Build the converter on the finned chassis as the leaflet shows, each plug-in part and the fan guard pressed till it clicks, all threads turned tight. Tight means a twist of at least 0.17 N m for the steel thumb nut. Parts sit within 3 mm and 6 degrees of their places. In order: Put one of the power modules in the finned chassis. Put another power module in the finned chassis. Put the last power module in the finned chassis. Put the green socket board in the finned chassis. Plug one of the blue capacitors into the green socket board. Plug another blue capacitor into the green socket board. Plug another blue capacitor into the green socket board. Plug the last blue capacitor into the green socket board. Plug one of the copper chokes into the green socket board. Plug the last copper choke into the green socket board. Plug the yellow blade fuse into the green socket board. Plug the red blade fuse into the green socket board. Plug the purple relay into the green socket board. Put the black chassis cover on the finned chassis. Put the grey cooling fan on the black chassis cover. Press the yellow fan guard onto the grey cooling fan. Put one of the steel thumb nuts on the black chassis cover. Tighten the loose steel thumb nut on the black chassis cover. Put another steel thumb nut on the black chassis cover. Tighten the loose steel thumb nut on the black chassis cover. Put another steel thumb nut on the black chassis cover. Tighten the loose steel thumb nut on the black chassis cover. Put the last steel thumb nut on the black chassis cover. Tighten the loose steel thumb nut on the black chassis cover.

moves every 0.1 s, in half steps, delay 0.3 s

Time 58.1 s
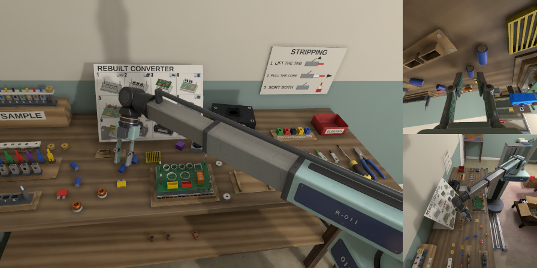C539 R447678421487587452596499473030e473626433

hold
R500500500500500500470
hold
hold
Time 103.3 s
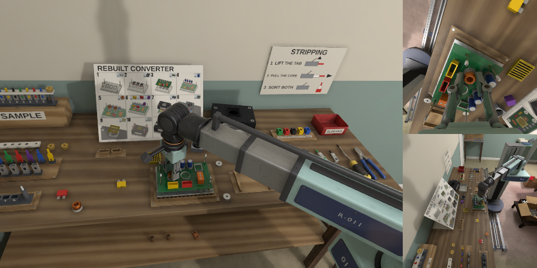C539 R491669402499600501438499579025e512612388

hold
R500512500
R500504500
R500496500
R500490500
R500488500
hold
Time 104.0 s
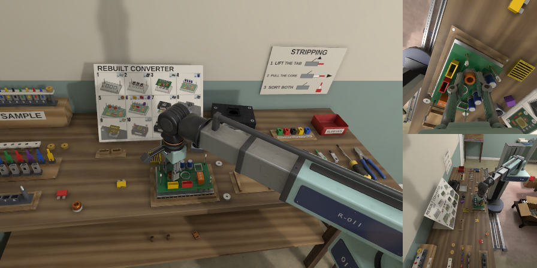C539 R491669402499600501438499578025e512612388

hold
hold
hold
R500504500
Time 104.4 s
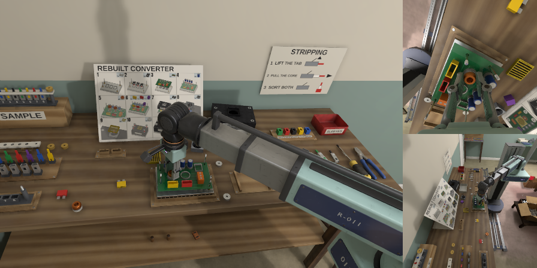C539 R491668402499600501438499579025e512611388

R500508500500500500510
R500510500500500500505
hold
hold
R500496500
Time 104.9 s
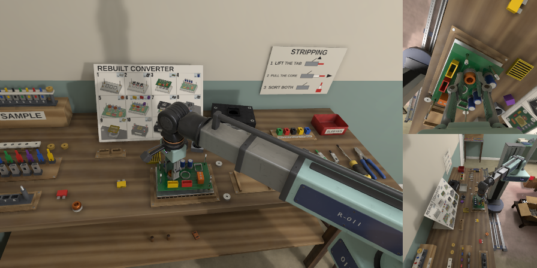C539 R491668402499600501438499579025e512611388

R499476499
R494450497
R478422491500496500500
R457406483500490500500
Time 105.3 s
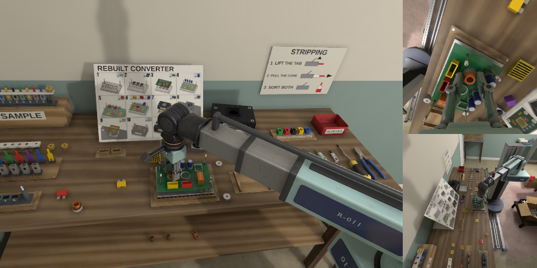C539 R491669402499600501438499579030e512612388

R423422471500482500500
R395452459499476499503
R375488453499472499500
R368516452499470499504
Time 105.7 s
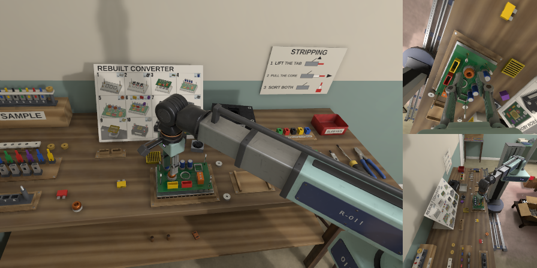C539 R490661402499600501438499578030e510603387

R367530450500470500500
R367538450500470500500
R365540449500472500500
R367540450500472500503
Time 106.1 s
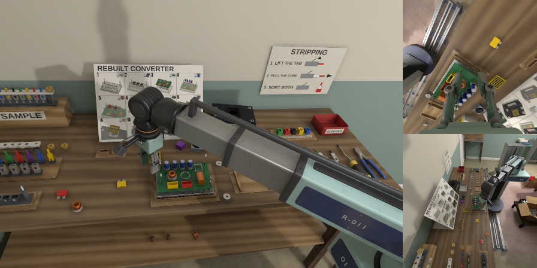C539 R471654395500600500427500568034e493599383

R367540450499474501500
R367540450499474501500
R367540450499476501500
R372538453501476501500
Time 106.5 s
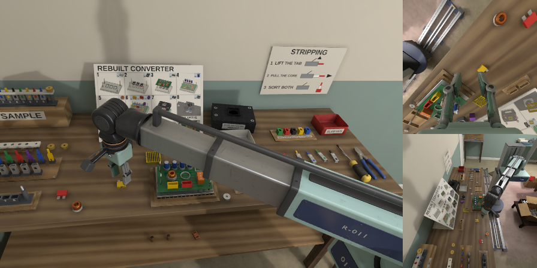C539 R453659388500600500418500557037e473604377

R396540461501480501500
R424538470500486500500
R455528482
R478514491499496501500
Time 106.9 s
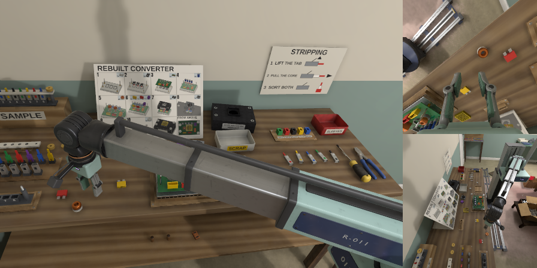C539 R430666380500600500410500544037e453609371

hold
hold
hold
hold
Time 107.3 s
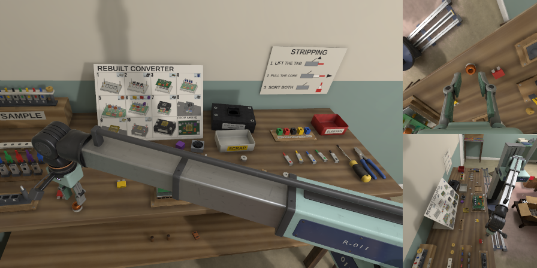C539 R420671376500600500408500538037e444614368

R501520501
R501538501
R501550501
R501550501
R501534501
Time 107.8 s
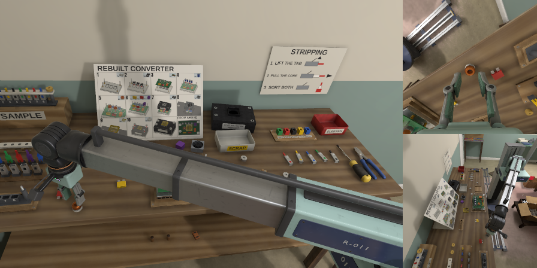C539 R420672376499600500408499538037e444614368

R499520501
hold
R500504500
R500502500501500499463
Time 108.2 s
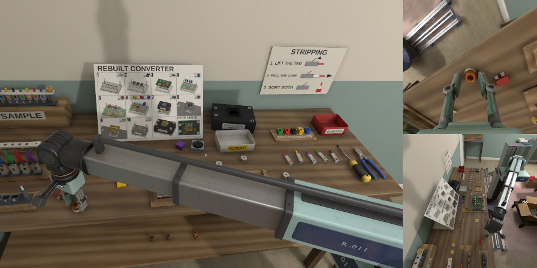C539 R420679376499600500408500538037e444621368

hold
R500500500
hold
hold
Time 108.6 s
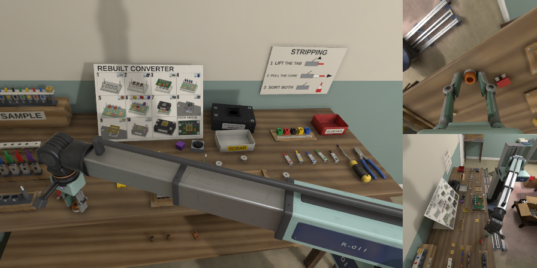C539 R420680376499600500408499538037e444622368

hold
hold
hold
R504474502
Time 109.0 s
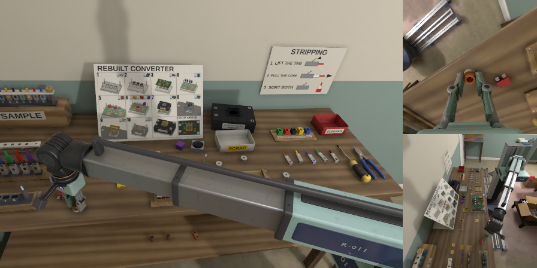C539 R420680376500600501408500538025e444622368

R515448505
R544426514500498500500
R577420526
R607428536500496500500
R626440542500496500500
R635450545
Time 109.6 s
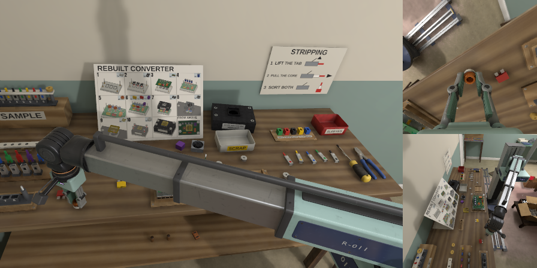C539 R422674377500600501407500538025e446617369

R640454548
R642456547500498500500
R642456547
R642456547
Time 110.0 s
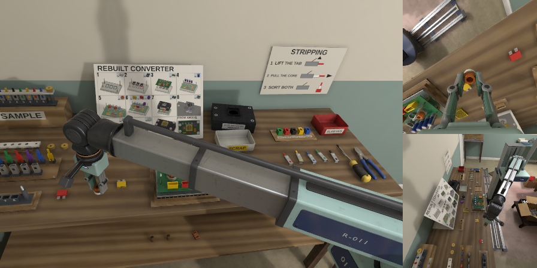C539 R440664383500600501407499536025e463607373

R640458546
R640456548
R642458547
R642468547500502497500
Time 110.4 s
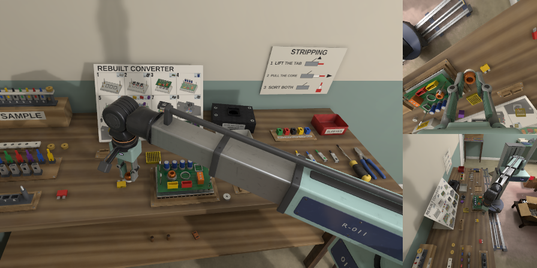C539 R462657390499600500406499535025e485602379

R639486547
R622528541501504499500
R600566535
R565586521
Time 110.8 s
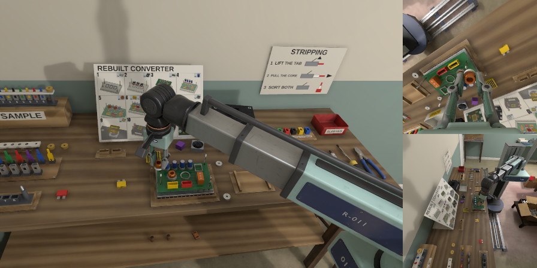C539 R481651397499600500406499535025e505596384

R537580512
R515556505
hold
hold
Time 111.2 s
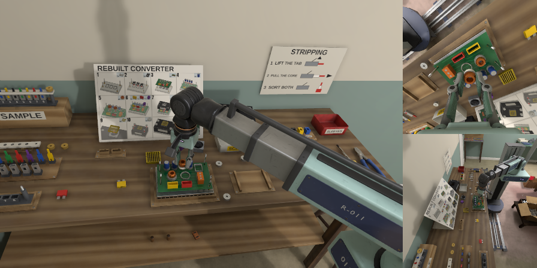C539 R500656403500600501407499537025e521602388

hold
hold
R499510499499502499500
R500520497499504499500
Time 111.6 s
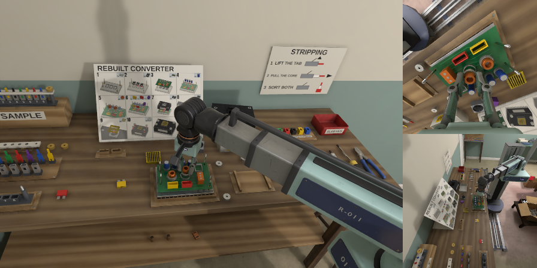C539 R503664404500600501407499537025e523608388

R500526497
R500524500
R500522500
R500520500
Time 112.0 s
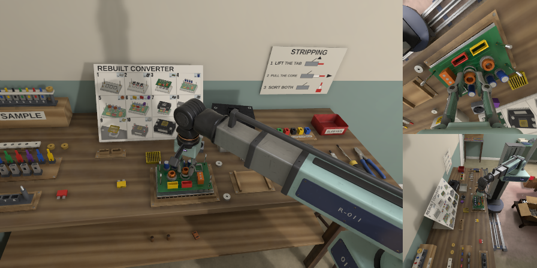C539 R503666404500600501407500538025e522609388

R500520500
R500524500
R500524500
hold
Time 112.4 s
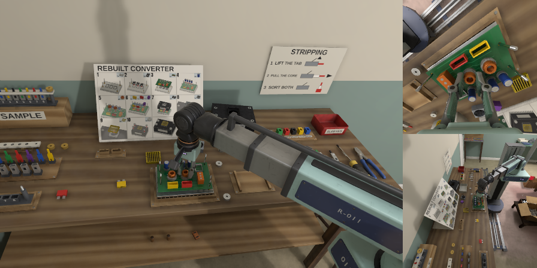C539 R503669404500600500408500538024e522612388

hold
R500514500
R500506500
R500498500
R500490500
R500488500
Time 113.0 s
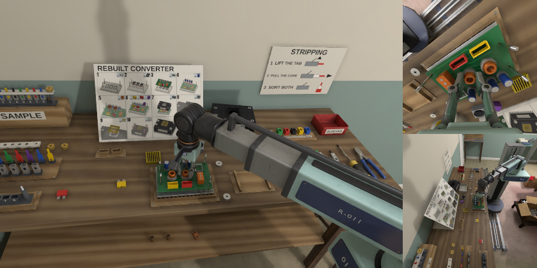C539 R503669404500600501408500538024e522612388

R500488500500502500500
hold
hold
hold
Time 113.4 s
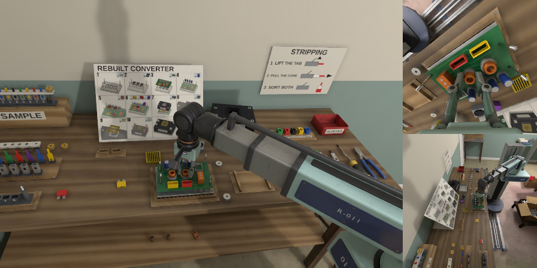C539 R503668404500600500408500538024e522611388

R501504499
R501508499500500500510
R500510500500500500506
hold
R500502500
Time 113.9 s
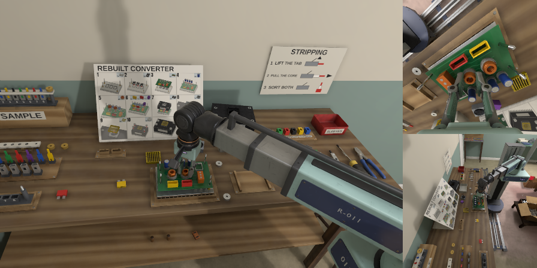C539 R503668404500600501408500539024e522611388

hold
hold
R500496500
R497478500
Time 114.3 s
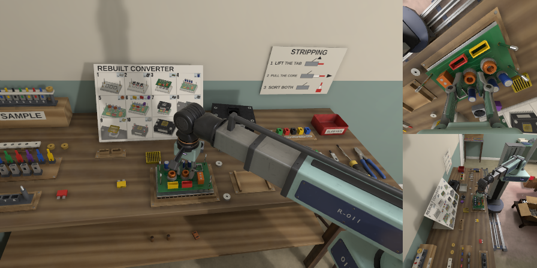C539 R503669404500600501408500539030e522612388

R492456500500498500500
R472430497504490502500
R446418493508482500504
R414428488517470500500
R389450485521462499507
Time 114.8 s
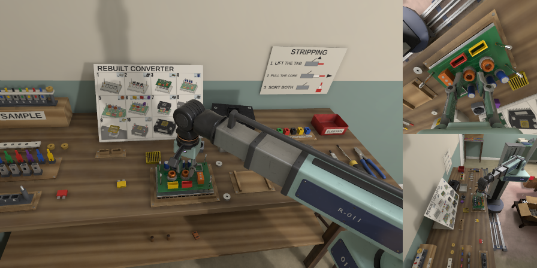C539 R502665404500600501408500538030e522609388

R372474482524456499500
R363488481526454498503
R360496481527452499500
R360502481527452499500
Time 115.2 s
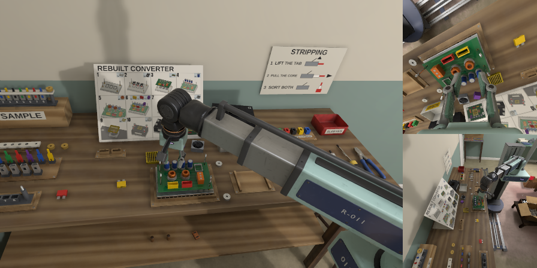C539 R489655402499600509403497523037e513600384

R366520481527454499500
R375542482526458498500
R397572485520466498500
R422592488516476499500
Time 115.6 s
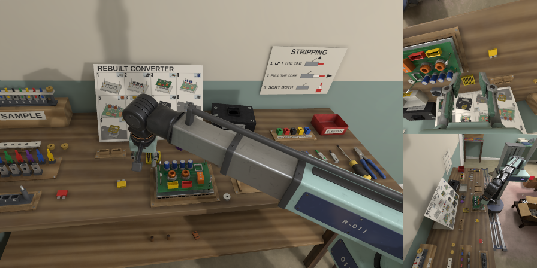C539 R470654400497598521400497501040e494600376

R455594493510486499500
R476580495506492500500
R490552498
hold
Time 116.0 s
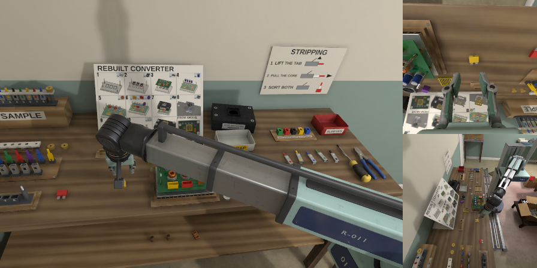C539 R452665397493594532402500479040e480609370

hold
hold
hold
R501520499
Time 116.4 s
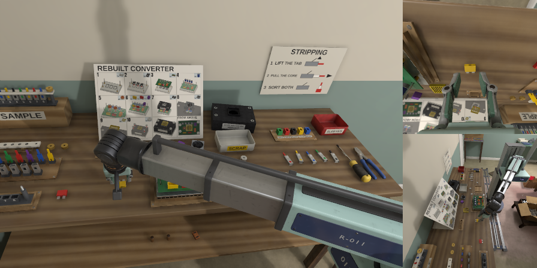C539 R450673397492594534403500477040e477618368

R501538499
R500550500
R500550500
R500534500
hold
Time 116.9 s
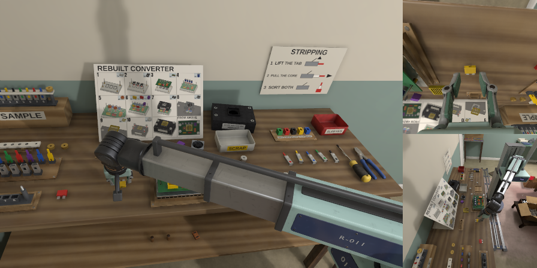C539 R450675397492594533403500477040e478620368

R500508500
hold
R500500500500500500460
R500500500
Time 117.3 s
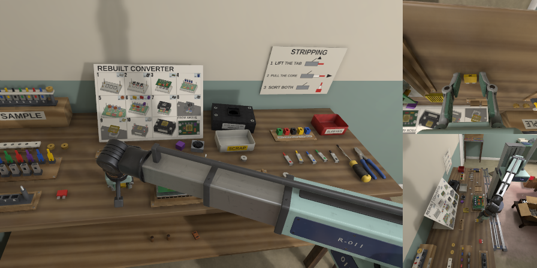C539 R450682397492594533403500477040e477626368

hold
hold
hold
hold
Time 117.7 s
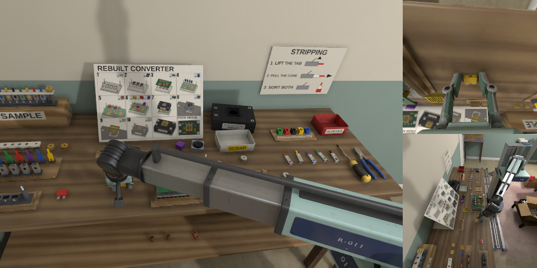C539 R450682397492594533403500477033e477626368

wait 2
R504480499503492497500
R510460499507482493500
R521448496516462485500
R533448494525446476500
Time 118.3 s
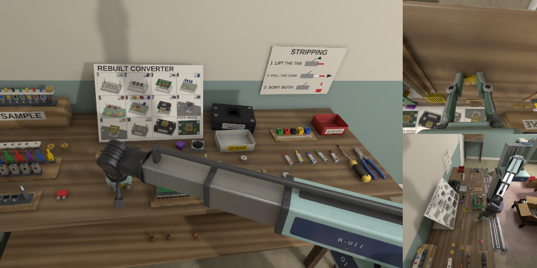C539 R450682397492594533403500477028e477626368

R540454492529432470500
R544456491532426464500
R545458493533426460500
R545460493535426456500
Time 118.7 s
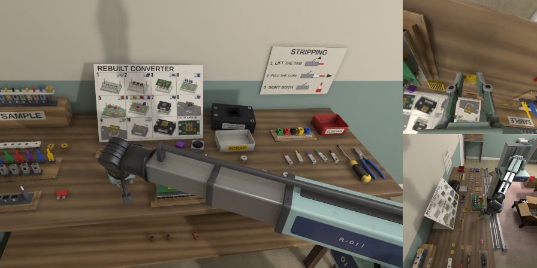C539 R453675396492591540410511458028e480621366

R545462493535428453500
R545462493534428451500
R545462493534430448500
R545460493534432446500
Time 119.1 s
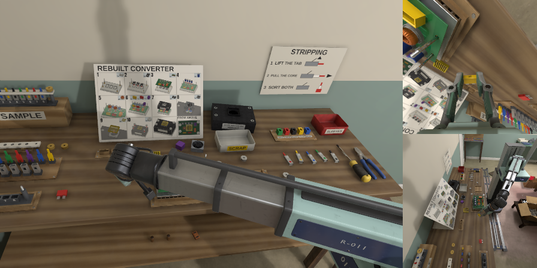C539 R460668395493585553438537431028e487618358

R544460491534434443500
R544460491534436443500
R544462491534438440500
R545462493532440438500
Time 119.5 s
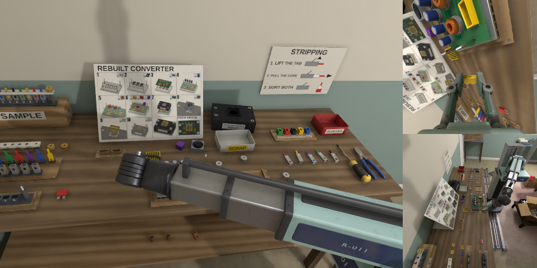C539 R467662394493576564480562424028e494617350

R544462491533442436500
R544462491533444433500
R544462491534446431500
R543462492533448430500
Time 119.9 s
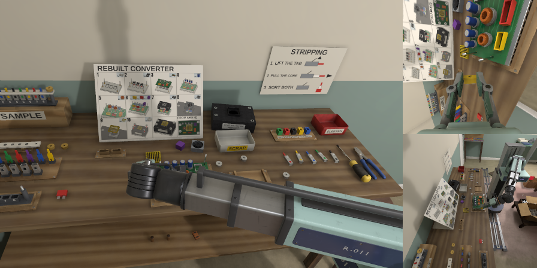C539 R474656392492566575526574438028e502617344

R543464492533450427500
R543468492533452427500
R544476491533454424500
R543484490531458426500
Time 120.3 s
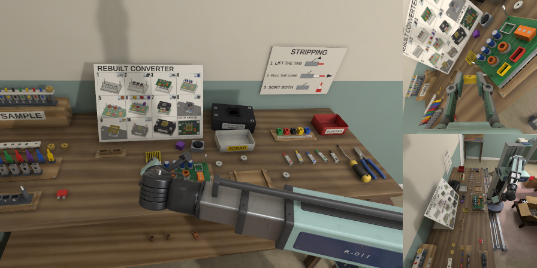C539 R481650391491555583567565464028e509617338

R538496491530462430500
R533510494527468438500
R528534495524474447500
R524554496518480455500
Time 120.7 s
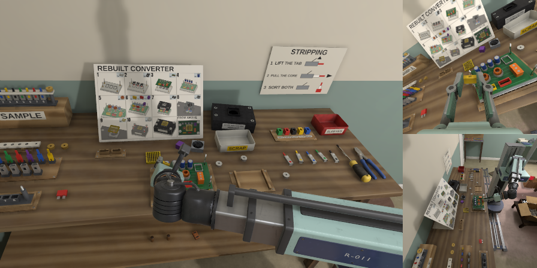C539 R488646390490544589593535493028e517619334

R518568496513486468500
R510568496508490479500
R506550497
hold
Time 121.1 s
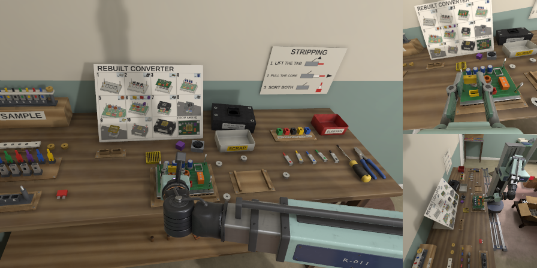C539 R492651389489536593599507510028e523626331

hold
R500504500
hold
hold
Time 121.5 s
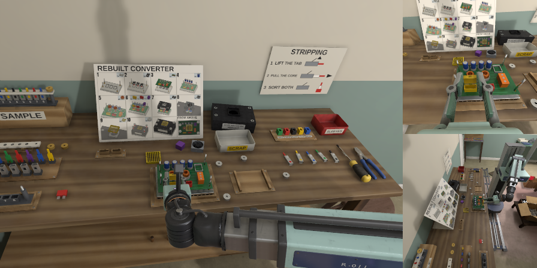C539 R493659389488534593599500513028e524634330

R499510501499502501500
R499520501
R499526501497502500500
R499526501
R500522500
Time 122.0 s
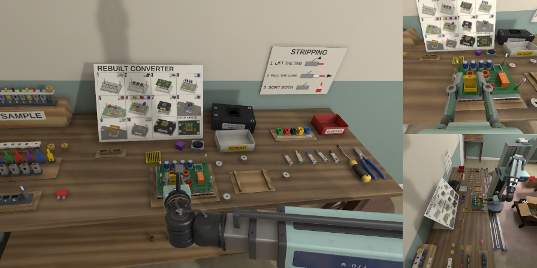C539 R493659389488534593599500513028e524634330

R500518500
R500516500
R500516500
R500514500
